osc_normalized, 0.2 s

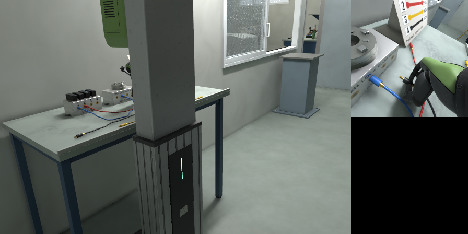R 517 -388 893, 17 25 -95, 10 -97 -23, 3, tips 18 33 107, 19 58 107, 7 45 63, -10 44 55. Base. Camera -802 718 1343, 64 -70 -32, -75 -66 -4

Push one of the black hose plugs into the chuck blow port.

[0.000, 0.000, 0.000, 0.000, 0.000, 0.000, 0.99, 0.000, 0.000, 0.000, 0.000, 0.000, 0.000, 0.000, 0.000, 0.000, 0.000, 0.000, 0.000, 0.000, 0.000, 0.000]
